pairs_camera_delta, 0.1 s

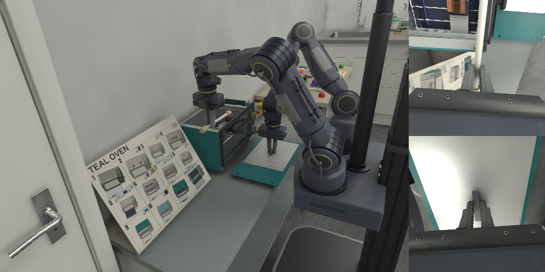R 305 66 1291, 9 89 45, -85 -17 50, 11. L 23 -48 1094, 9 89 44, 83 18 -52, 10. Base. Camera 667, -9 -89 -45

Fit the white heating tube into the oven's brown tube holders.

R: position x=+0 y=+0 z=+0 rotation rx=-0.1 ry=-0.1 rz=+0.0 grip=-11 | L: position x=+11 y=-24 z=+46 rotation rx=+0.1 ry=-0.3 rz=-0.2 grip=-10 | base forward=+0 left=+0 turn_left=+0.0
